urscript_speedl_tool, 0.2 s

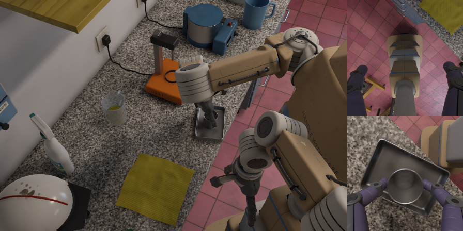R 140 1096 785, 25 97 6, 27 -1 -96, 53, tips 0 -35 146, 0 34 147. L 165 848 358, 0 100 0, -31 0 95, 126, tips 0 75 146, 0 -74 147. Camera 1150, 0 81 59, 100 0 0

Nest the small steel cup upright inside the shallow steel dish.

speedl(in_tool([0.001, -0.001, 0.002, 0.00, 0.00, 0.00]), a=5) # right
rq_move(100) # right
set_thumb([0.000, -0.074, 0.000]) # right
set_index([0.000, 0.074, -0.001]) # right
speedl(in_tool([0.000, 0.000, 0.000, 0.00, 0.00, 0.00]), a=5) # left
rq_move(0) # left
set_thumb([0.000, 0.000, 0.000]) # left
set_index([0.000, 0.000, 0.000]) # left
